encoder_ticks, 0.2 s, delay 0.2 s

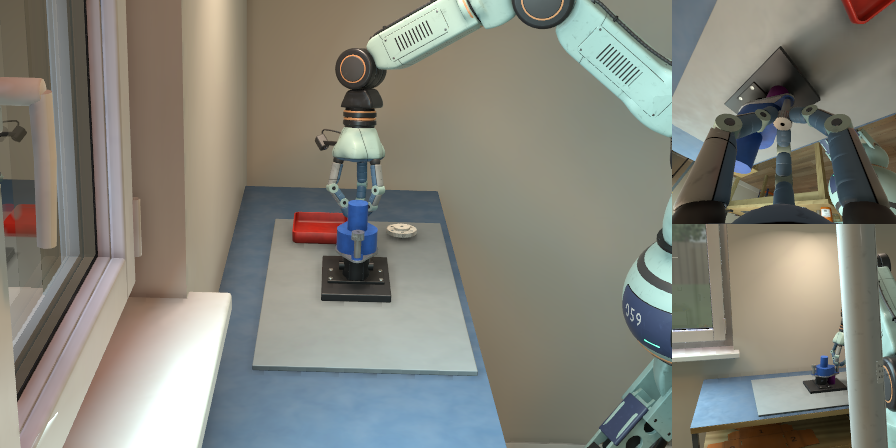R joints 36 36 79 18 61 136, 475 -294 123, 6 18 -98, -100 2 -6, 16, tips 0 -16 147, 14 8 145, -14 8 146. Torso joints 241. Base. Camera 1174 1484 781, -33 -88 -34, -94 34 3
2454,2461,2947,2256,2747,3597,16,0,-16,147,14,8,145,-14,8,146,241,0,0,2048

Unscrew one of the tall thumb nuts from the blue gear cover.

2453,2460,2948,2254,2749,3002,1,0,-4,140,1,1,139,0,1,138,241,0,0,2048
